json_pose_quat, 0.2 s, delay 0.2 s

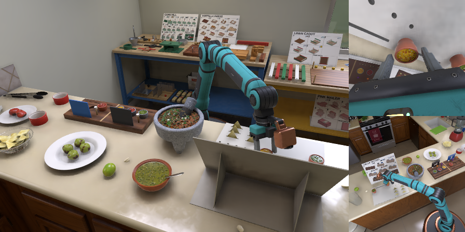R 504 701 57, 14 27 -95, -88 47 0, 66. Base. Camera 1301 983 738, -60 -59 -54, -68 73 -5
{"arm": {"position": [0.504, 0.701, 0.057], "rotation": [0.132, -0.507, 0.848, 0.080], "gripper": 0.066}, "base": [0.000, 0.000, 0.000]}

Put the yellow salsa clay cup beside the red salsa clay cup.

{"arm": {"position": [0.504, 0.701, 0.048]}}
